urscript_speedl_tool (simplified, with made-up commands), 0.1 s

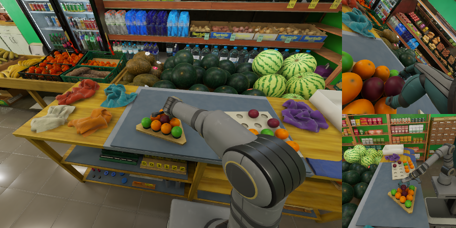R -1 469 503, 1 98 21, 2 -21 98, 48, tips 13 8 104, 18 69 105, 3 69 105. Base. Camera 577, 0 69 73, 100 0 0

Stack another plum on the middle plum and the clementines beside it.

speedl(in_tool([0.000, -0.002, 0.009, 0.00, 0.00, 0.00]), a=5)
rq_move(147)
set_thumb([0.010, -0.060, 0.000])
set_index([0.000, 0.020, 0.000])
set_middle([0.000, 0.010, 0.000])
set_base([0.000, 0.000, 0.00])
